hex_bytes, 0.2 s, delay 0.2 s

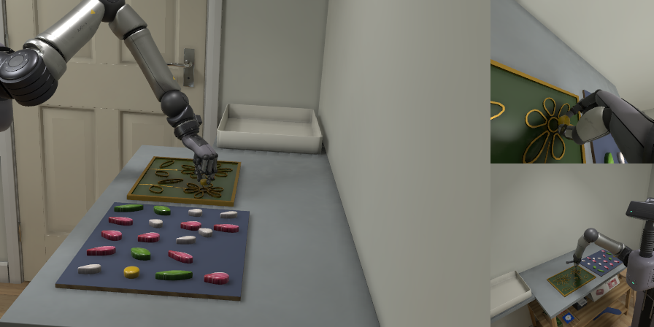R -76 477 1383, 0 100 0, 79 0 -61, 8, tips 13 24 104, 13 52 105, 6 38 52, -8 36 47. Base. Camera 520, 2 30 95, 100 -5 0

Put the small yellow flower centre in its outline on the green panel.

8067FE826800800800FFF800800800800800800800800800800800800800800800
